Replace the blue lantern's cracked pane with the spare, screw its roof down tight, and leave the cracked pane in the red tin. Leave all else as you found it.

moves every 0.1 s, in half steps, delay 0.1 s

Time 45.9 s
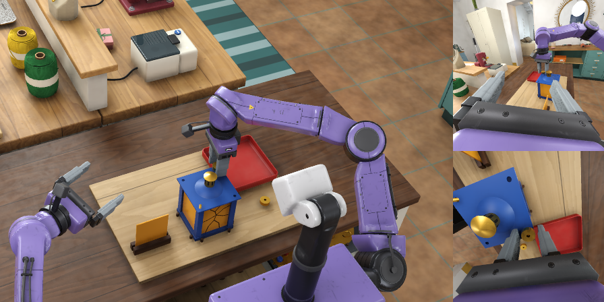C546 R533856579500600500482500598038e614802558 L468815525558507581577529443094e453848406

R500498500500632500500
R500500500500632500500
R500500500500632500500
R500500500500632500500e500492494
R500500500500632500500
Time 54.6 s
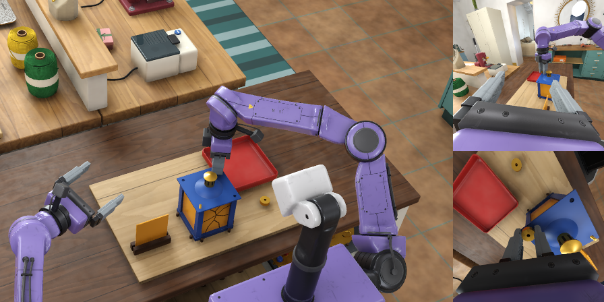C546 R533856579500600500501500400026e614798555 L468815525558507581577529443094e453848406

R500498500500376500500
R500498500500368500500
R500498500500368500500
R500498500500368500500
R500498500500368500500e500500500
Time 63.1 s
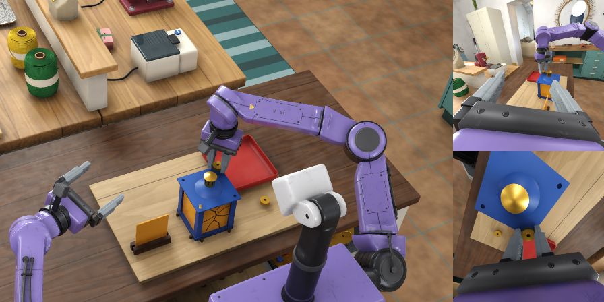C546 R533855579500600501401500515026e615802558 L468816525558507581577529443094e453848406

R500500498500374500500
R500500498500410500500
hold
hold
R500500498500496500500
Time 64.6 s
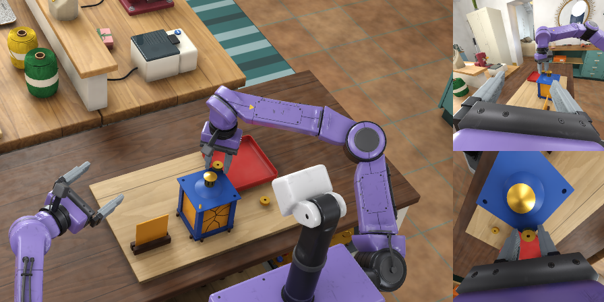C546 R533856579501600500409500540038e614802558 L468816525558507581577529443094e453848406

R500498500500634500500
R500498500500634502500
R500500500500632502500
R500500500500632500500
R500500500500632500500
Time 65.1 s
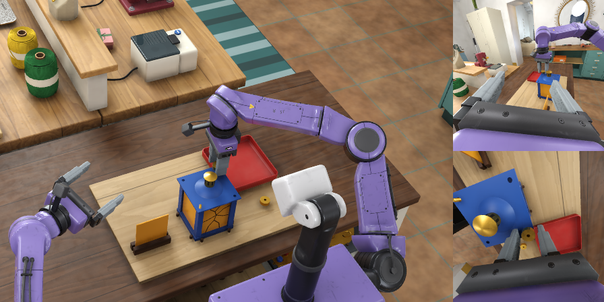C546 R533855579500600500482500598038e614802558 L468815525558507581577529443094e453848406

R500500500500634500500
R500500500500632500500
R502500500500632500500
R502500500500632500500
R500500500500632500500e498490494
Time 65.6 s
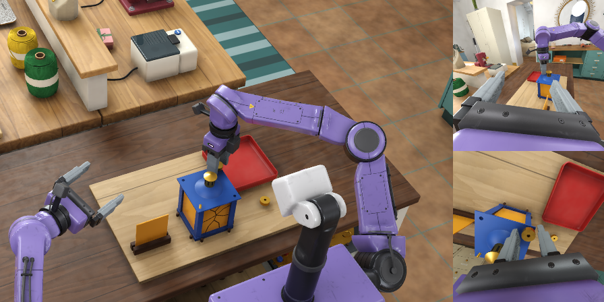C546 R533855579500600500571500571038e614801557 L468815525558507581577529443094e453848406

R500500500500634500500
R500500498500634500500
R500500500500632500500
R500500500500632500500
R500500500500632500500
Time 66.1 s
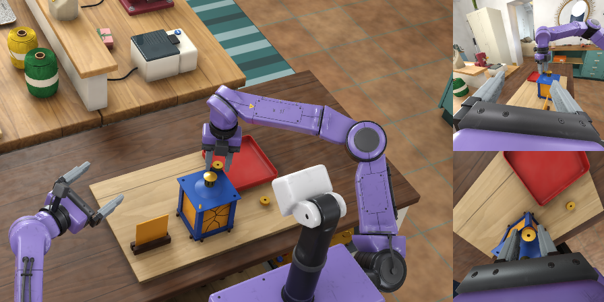C546 R533855579500600500598500482038e614800556 L468815525558507581577529443094e453848406

R500500500500634500500
R500500500500634500500
R500500500500632500500
R500498500500632500500
R500498500500632500500
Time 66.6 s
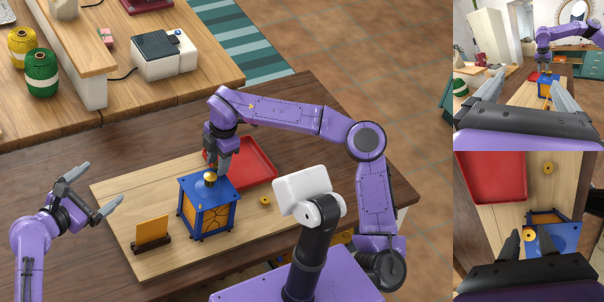C546 R533855579500600500541500409038e614799556 L468815525558507581577529443094e453848406

R502500500500618500474
R502500500500546500500
R502500500500464500500
R502500500500402500500
R502500500500376500500
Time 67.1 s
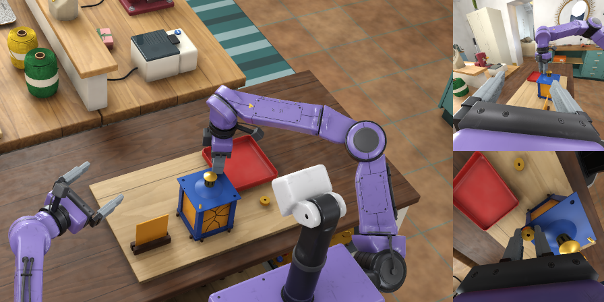C546 R533855579500600500521500402026e614799556 L468816525558507581577529443094e453848406

R502500500500368500500
R502500500500368500500
R500500500500368500500
R500500500500368500500
R500500500500368500500
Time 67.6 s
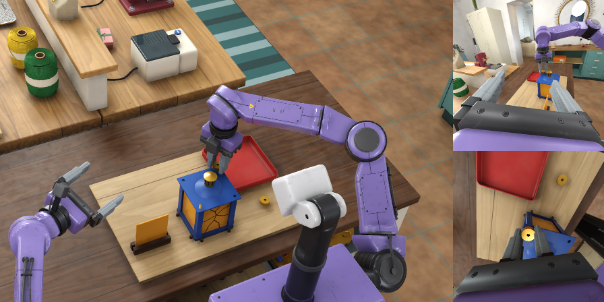C546 R533855579500600500592500461026e614800557 L468815525558507581577529443094e453848406

R500500500500366500500
R500500502500366500500
R500500502500366500500
R500500502500368500500
R500500502500368500500
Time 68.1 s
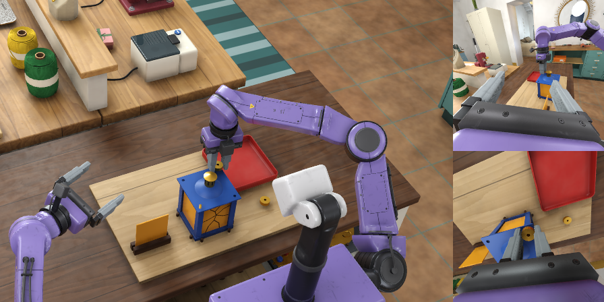C546 R533855579500600500584500554026e614801557 L468815525558507581577529443094e453848406

R500500502500368500500
R500500500500368500500
R498500500500366500500
R498500500500366500500
R498500500500366500500
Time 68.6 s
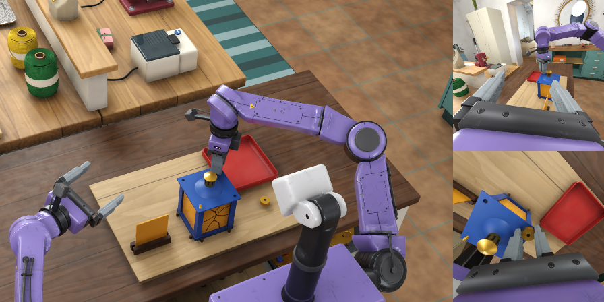C546 R533855579500600500503500600026e614802558 L468815525558507581577529443094e453848406

R498500500500368500500
R498500500500368500500
R498500500500368500500
R498498500500366502500
R498498498500366502500
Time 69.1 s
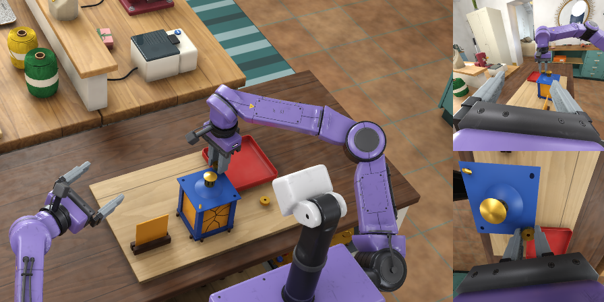C546 R533855579501600500420501559026e614802558 L468815525558507581577529443094e453848406

R498498498500366502500
R500498498500368502500
R500498498500368500500
R500498498500374500500
R500498498500410500500
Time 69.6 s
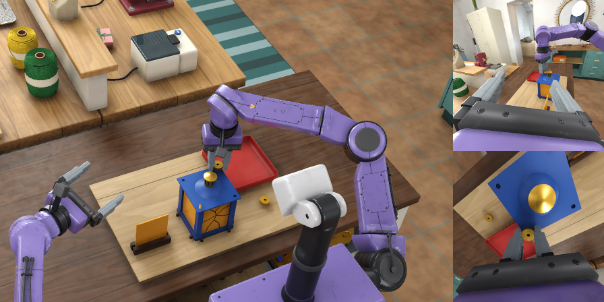C546 R533855579500600500405500468026e615803559 L468815525558507581577529443094e453848406

R500498498500452500500
hold
hold
hold
hold
R500486498 L519506511494504504462
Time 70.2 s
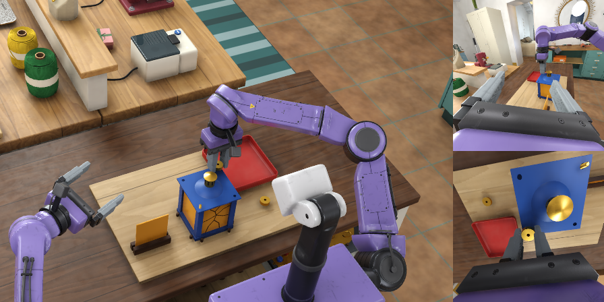C546 R533855579500600500414500449026e615803559 L468816525558507581577529443094e453848406

R506474498500504500500 L539516524485506509500
R529464492500516500500e527476488 L568528544475512515500
R559462485500530500500 L589536557467516520500
R596472476500542500500 L602540566461518524500
R620488471500550500500 L608542568458518526500
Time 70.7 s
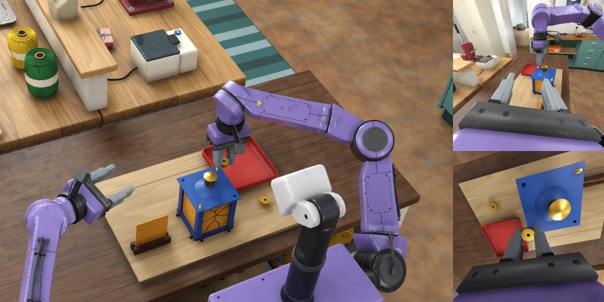C546 R541849577500600501408500461026e623799557 L482821534563527573568525432056e450835415

R630512468498554500500 L608542568458518526500
R628534465498556498500 L606542566459516524500
R612564469498558498500 L604542566459516524500
R594590473498558498500 L602542566459516524500e539400628
R573614480498556498500 L598540564461516524500
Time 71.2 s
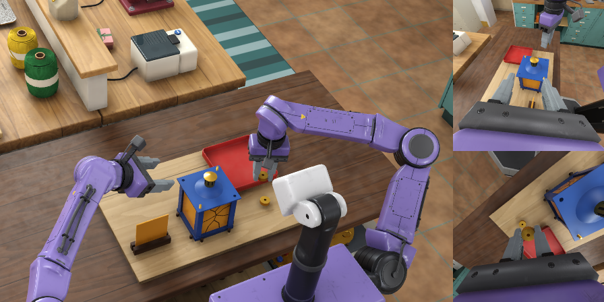C546 R566857570500600501400500501026e648804556 L504830548563558551555513417056e453810438

R557624483498552500500 L595538562463516524500
R541620486500546500500 L581530551469514520500
R531606490500538500500 L564524538475510515500
R520588493500524500500 L539514522485506509500
R510572495 L517508511
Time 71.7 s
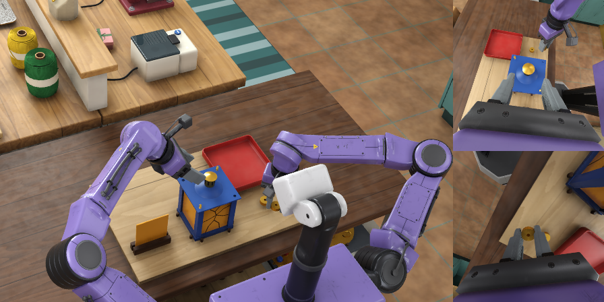C546 R575879568500600500405500531026e656813558 L520836558558575531546501411056e463799458

R504548496 L506502504498502502500
R500526498
R500510500
R500504500500500500516
hold
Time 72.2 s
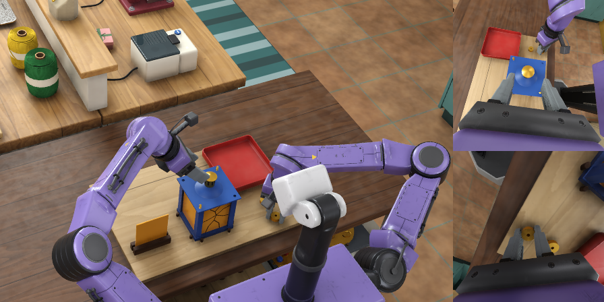C546 R575888568500600500406500533042e657817559 L521837559557577529545500411056e466797462

hold
hold
R500500500
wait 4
R500502500
hold
hold
hold
L510512505
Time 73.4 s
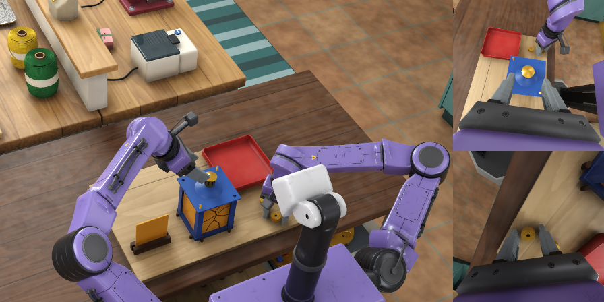C546 R575888568500600500406500533042e657817559 L521837559557577529545500411056e466798462

L519526509
L531542516e503508524
L537548520e504510530
L537548520e506510530
L533544518
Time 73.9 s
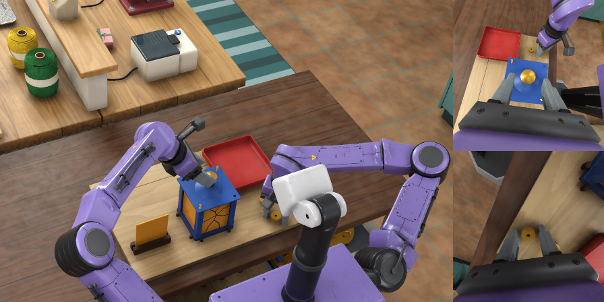C546 R575888568500600500406500533042e657817559 L527844562557577529545500411056e467799467

L527536514
L521528509
L514518507
hold
hold
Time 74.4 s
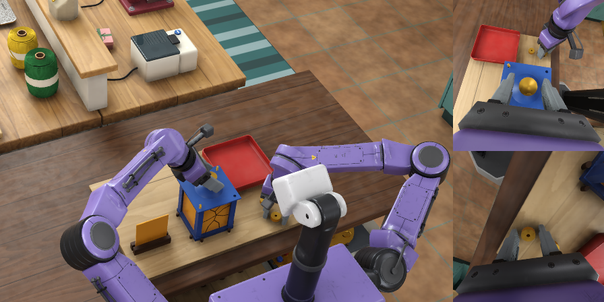C546 R575888568500600500406500533042e657817559 L531850564557577529545500411056e468800471

hold
L500500498500500500460
L500500498500500500460
L500498500500500500461
hold
hold
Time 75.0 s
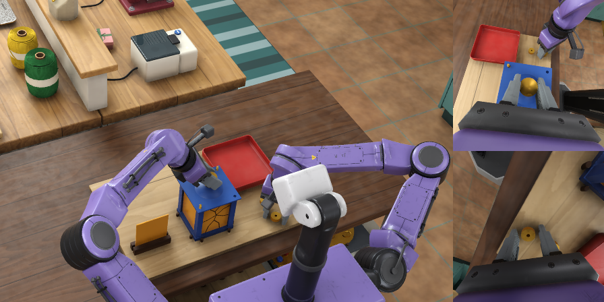C546 R575888568500600500406500533042e657817559 L531850564557577529545500411033e468800471

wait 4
L500498498
hold
hold
R498476498498506504500 L500486498
R496450498495514510500 L498472498
R488416495489526517500 L494450498
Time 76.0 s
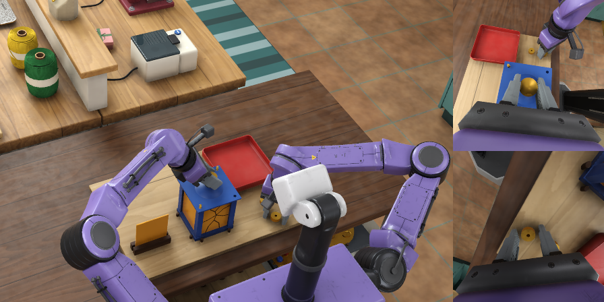C546 R575886568499600499406500535042e658816558 L531849564557577529545500411033e468799470

R483390491485532523500 L484436493
R473374488481536525500 L453436481e486496469
R467370488479538525480 L416448469e467510452
R451376483475540525500 L384466457e455520439
R431386478472542526500 L368480454e454526435
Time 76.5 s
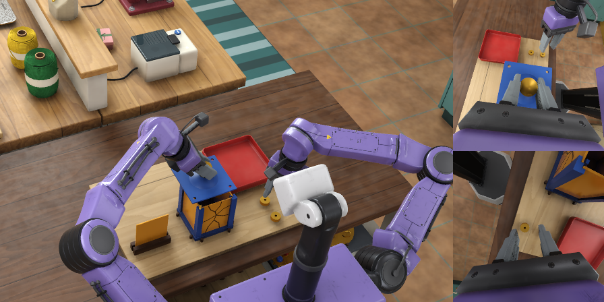C546 R571863566481598490418490557022e662814555 L522838561557577529545500411033e465799463

R406414470468542526500 L367488452e456530437
R386446463469542524500 L367490452e461530442
R378484461467538522500 L367492452e467530446
R382510459467536522500 L365492452e471530450
R406530464471530518500 L365492450e475530456
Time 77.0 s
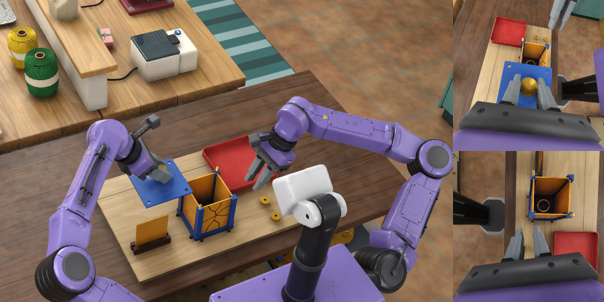C546 R550849560461589478440493580022e653812559 L494835551557576529545500411033e457805451

R434540472477524515500 L367492450
R463534482485514509500 L369492450
R483522489492508506500 L373490452
L384492457
R498504498 L402494464
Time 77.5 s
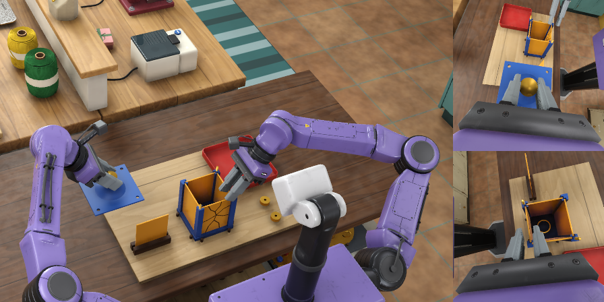C546 R538855555450582473452500588022e649815562 L467833541558576529545500411033e453809445

L431496476e494512500
L459498486
hold
hold
hold
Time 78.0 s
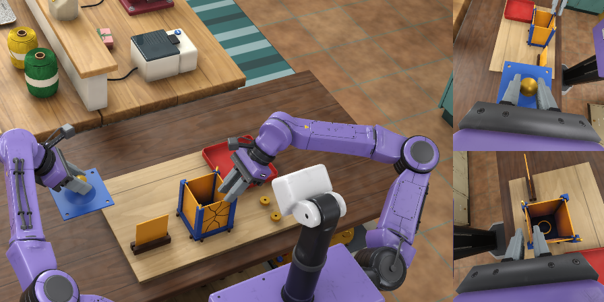C546 R538855555450582472452500588022e649815562 L455832537557577529545500411033e453811445

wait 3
L500500500
hold
hold
R490514495
R483530489
R473544484
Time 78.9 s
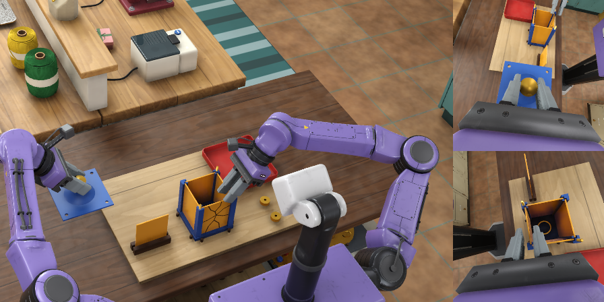C546 R537857554450582472452500588022e648815562 L455833537557577529545500411033e453811445

R469550482
R469550484
R473546484502500502500
R483532489 L502498500
hold
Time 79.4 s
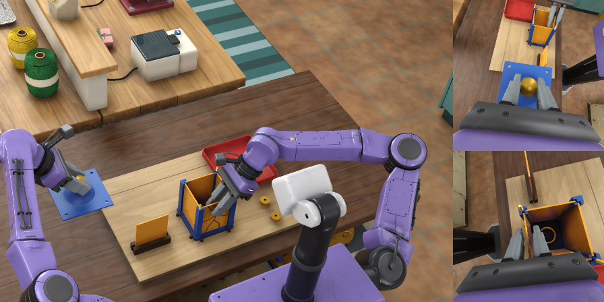C546 R531866551450582473452500588022e643816565 L455833537557577529545500411033e453811445

hold
hold
R500500500
R500500500500500500478
hold
hold
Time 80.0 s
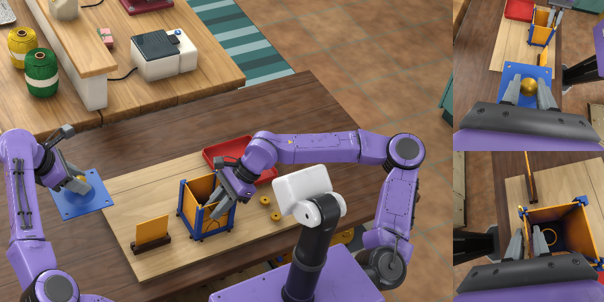C546 R531868551450582473452500588007e642817565 L455833537557577529545500411033e453811445

hold
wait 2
R500486500
R500470500
R500450500
R502436498
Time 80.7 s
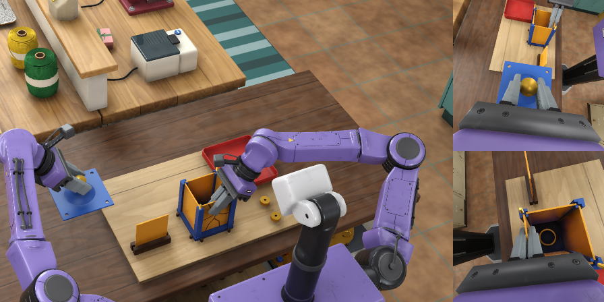C546 R531864551450582473452500588007e642815564 L455833537557577529545500411033e453811445

R500420498
R500410498
R500402500
R502400502
R505400518508498506500
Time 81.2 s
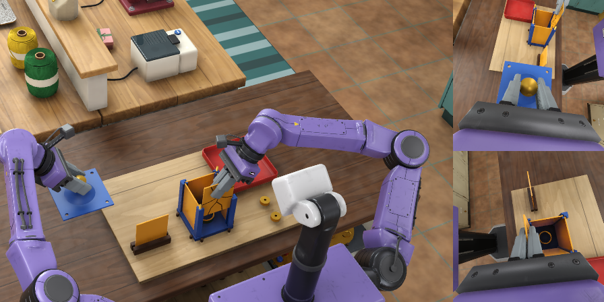C546 R531845551450582473452500588007e642810562 L455833537557577529545500411033e453811445

R508406539517498515500
R515436577525500519500
R524468606529500522500
R531494626529500520500
R532506634531500520500
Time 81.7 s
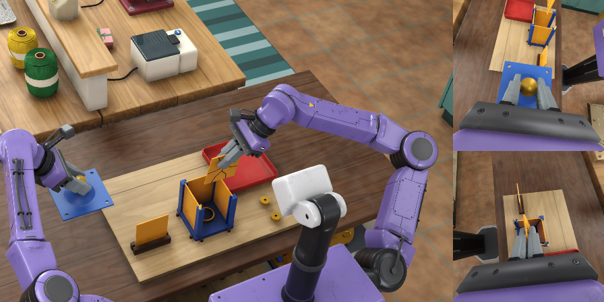C546 R534833567440578485453480586007e647810560 L455833537557577529545500411033e453811445

R530516632531500518500
R531530628533502518500
R529548620533502518500
R527566612533502518500
R524582604533502516500
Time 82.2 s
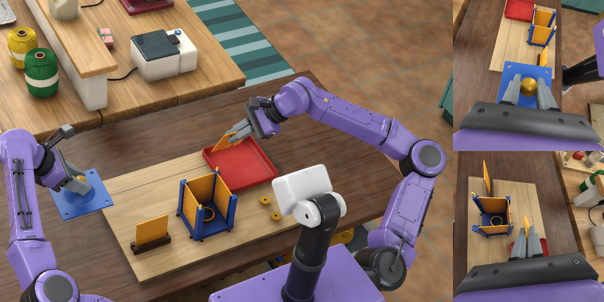C546 R540840593430571503457455578007e655818561 L455833537557577529545500411033e453811445

R523592593533502516500
R521594585533504514500
R519592579531504512500
R516578565525504510500
R513562551519502509500
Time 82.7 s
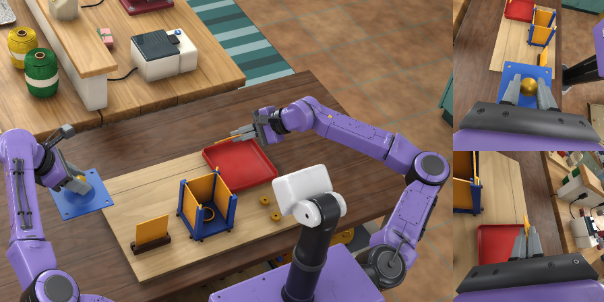C546 R544859612423561519464434566007e660829561 L455833537557577529545500411033e453811445

R508538533514502505500
R505520516
hold
hold
R500500500
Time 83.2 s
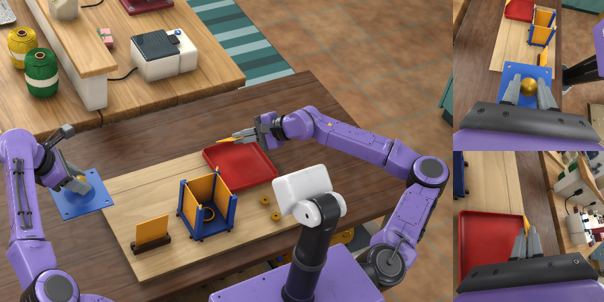C546 R545864616422558524466430562007e661831562 L455833537557577529545500411033e453811445

hold
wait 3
R500516498
R500532498500500502500
R502550498
R502552498
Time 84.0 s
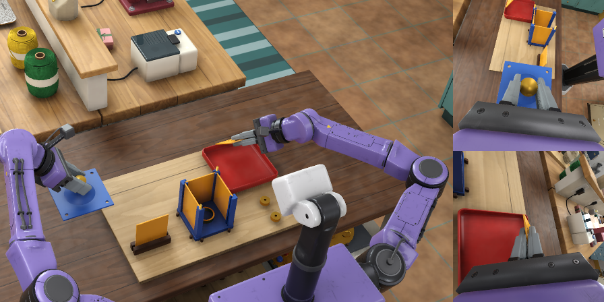C546 R545869616422558524466429562007e661833562 L455833537557577529545500411033e453811445

R502540498
R500524500
R500510500
R500504500500500500511
hold
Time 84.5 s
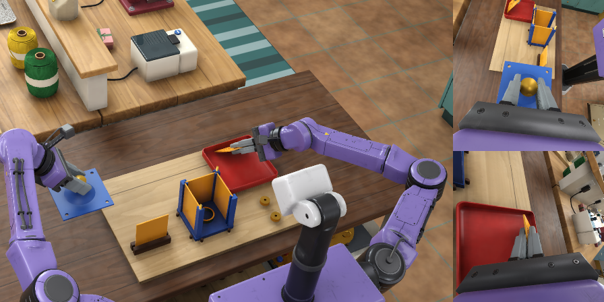C546 R545874616422558524467429562017e661834562 L455833537557577529545500411033e453811445

hold
hold
R502502500500500500510
R500508500498500498500
R500516500494500496514
